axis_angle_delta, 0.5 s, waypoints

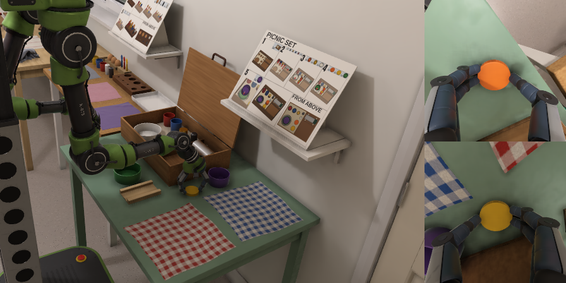R 524 -209 18, 0 0 -100, -94 34 0, 48, tips 0 -33 145, 12 32 146, -12 33 147. L 286 295 17, 0 0 -100, 71 71 0, 48, tips 0 32 145, 12 -33 146, -12 -34 146. Base. Camera -219 -1369 1027, 50 71 -49, 84 -53 9

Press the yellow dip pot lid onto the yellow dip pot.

right position: 0.0 0.0 2.4; rotation: -1.00 -0.01 0.01 0.5; gripper: 3.4; thumb: 0.0 1.3 -0.2; index: 0.0 -1.0 -0.2; middle: 0.0 -1.1 -0.2
left position: 0.2 0.0 2.5; rotation: 0.90 0.40 0.16 0.7; gripper: 3.3; thumb: 0.0 -1.3 -0.3; index: 0.0 1.1 -0.2; middle: 0.0 1.2 -0.2
base: 0.0 0.0 0.0
